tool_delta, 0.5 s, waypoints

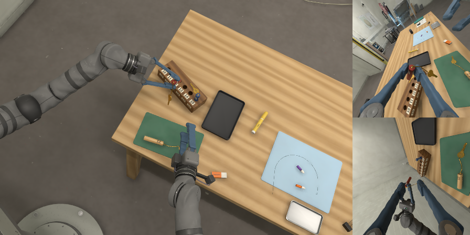R 184 1055 394, 11 35 93, -26 91 -32, 36. L 136 1063 589, 91 39 -13, -37 65 -67, 16. Camera 1286, 12 91 39, 99 -14 0

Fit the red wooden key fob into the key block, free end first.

R500500500500500500500 L409435502523476430484
